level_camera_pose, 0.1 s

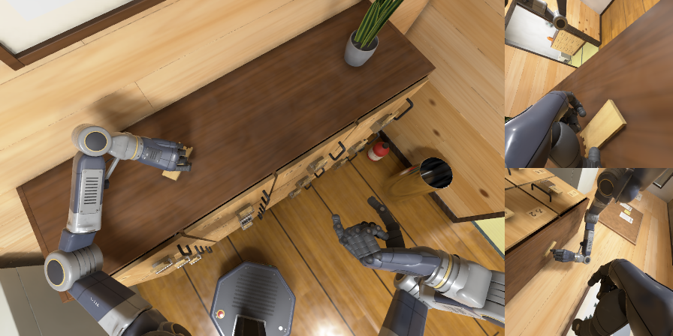R 194 497 64, -39 19 90, -90 11 -41, 39, tips 15 10 125, 15 83 125, 6 44 75, -10 41 66, -21 39 60. L -214 740 250, 16 91 38, -93 0 38, 34, tips 15 -13 109, 15 -81 110, 6 -44 74, -10 -40 66, -22 -39 60. Camera 2035, 1 96 29, 100 -1 0
R548624266461519590410511459039t500500500i500500500m500500500r500500500l500500500 L447685313516591538407500538034t500500500i500500500m500500500r500500500l500500500

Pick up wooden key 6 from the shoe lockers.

Rm499500500l499500500 L446688313516591538407500538034r499500500
